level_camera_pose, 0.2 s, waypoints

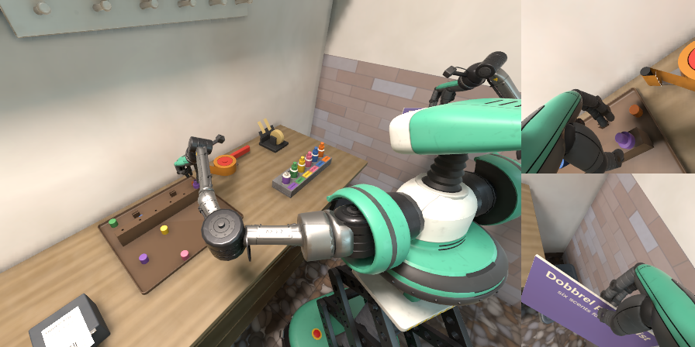R 681 375 855, 0 100 0, -1 0 100, 0, tips 16 39 124, 24 52 126, 5 52 125, -10 43 56, -22 42 51. L -258 601 711, 0 100 -1, 77 0 -64, 42, tips 15 -18 124, 24 -75 125, 6 -75 125, -10 -41 66, -21 -39 60. Base. Camera 717, 1 63 77, 100 -2 0
R670594464500600500499500600000t500500500i500500500m500500500r500500500l500500500 L436650428500600499577500436042t500500500i500500500m500500500r500500500l500500500 B500500500

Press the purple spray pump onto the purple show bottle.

Rt502519492i497490496m500492496r500499500 L436650428499600499577500436042r500500499
